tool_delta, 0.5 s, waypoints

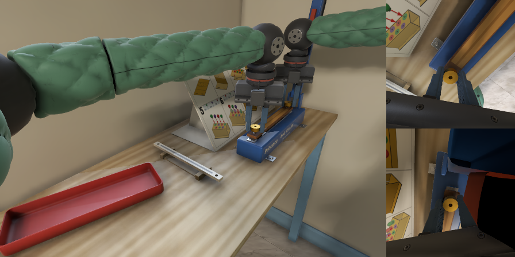R 305 278 688, 0 100 0, 95 0 -31, 25. L 155 278 523, 0 100 0, 95 0 -31, 25. Camera 369, -2 47 88, 100 5 0

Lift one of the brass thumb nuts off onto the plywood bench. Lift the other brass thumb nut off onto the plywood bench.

R500500497500500442494 L500501498500500442494
